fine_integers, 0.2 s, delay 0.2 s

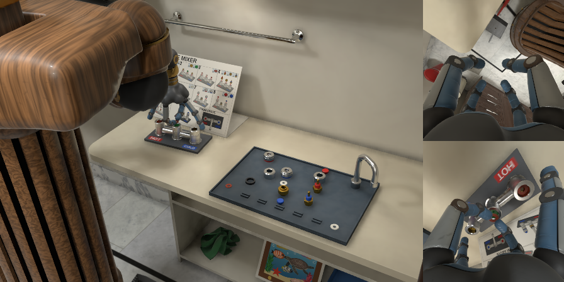R 755 87 88, 0 -1 -100, 100 -3 0, 14, tips 0 -17 162, 125 0 173, 0 17 163, -121 0 174. L 436 300 275, 0 0 -100, -26 -96 0, 60, tips 0 40 179, 39 0 179, 0 -40 179, -40 0 179. Base. Camera -692 -786 1067, 75 37 -54, 40 -91 -6
75490,8679,8805,22509,21866,-117,1446,0,-1695,16240,12531,24,17302,13,1711,16268,-12128,46,17437,43631,29963,27540,-31114,4182,-42,6007,0,3985,17878,3937,-1,17867,-1,-3982,17884,-3957,0,17865,0,0,0

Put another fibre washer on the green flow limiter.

75492,8718,8593,22528,21906,-19,0,0,-1462,16081,12520,23,17310,-10,1264,15995,-12120,45,17444,43649,29964,27547,-31115,4181,-35,5984,0,3980,17881,3974,-1,17879,-1,-3985,17852,-3994,0,17877,5,17,3
